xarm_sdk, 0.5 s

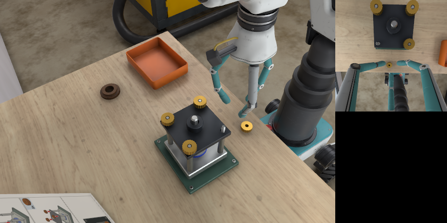R 453 98 112, 1 0 -100, -47 -88 -1, 39, tips 0 -26 199, 23 13 200, -22 13 200. Camera 750 373 594, -26 -56 -79, -86 51 -8
arm.set_servo_cartesian([452.6, 97.8, 111.9, -179.6, -0.3, -28.2])
arm.set_gripper_position(192)
arm.move_thumb(0.0, -26.0, 199.2)
arm.move_index(22.7, 13.4, 199.8)
arm.move_middle(-22.3, 13.4, 199.6)

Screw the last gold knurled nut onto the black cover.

arm.set_servo_cartesian([420.9, 106.1, 43.8, -179.8, 0.0, 7.8])
arm.move_index(22.7, 13.2, 199.9)
arm.move_middle(-22.4, 13.4, 199.5)
